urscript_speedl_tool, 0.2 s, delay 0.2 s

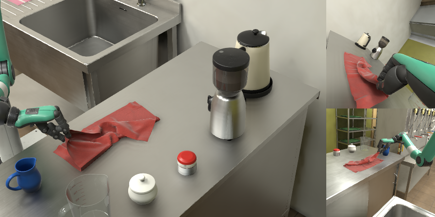R -363 1042 1212, 48 88 3, 87 -48 7, 0, tips 22 46 153, 27 64 155, 9 56 79. Camera 2027, -2 61 79, 100 4 0

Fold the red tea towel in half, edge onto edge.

speedl(in_tool([0.024, -0.090, 0.043, -0.15, 0.03, -0.04]), a=5)
rq_move(255)
set_thumb([0.000, 0.000, 0.000])
set_index([0.000, 0.000, 0.000])
set_middle([0.000, 0.000, 0.000])
